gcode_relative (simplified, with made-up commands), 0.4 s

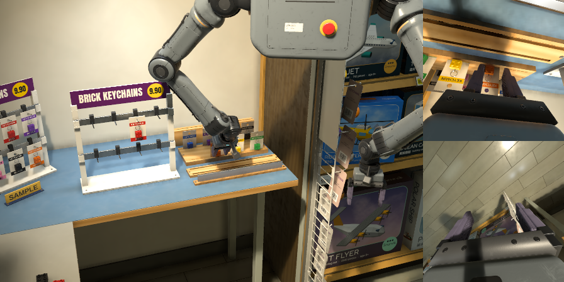R 50 -240 27, 0 0 -100, 0 100 0, 94. L 304 314 53, 53 29 -80, -47 88 1, 41. Base. Camera -1506 30 992, 89 16 -44, 17 -99 -1

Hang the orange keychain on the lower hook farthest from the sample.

T2 G91 G1 X7.4 Y-2.6 Z-5.2
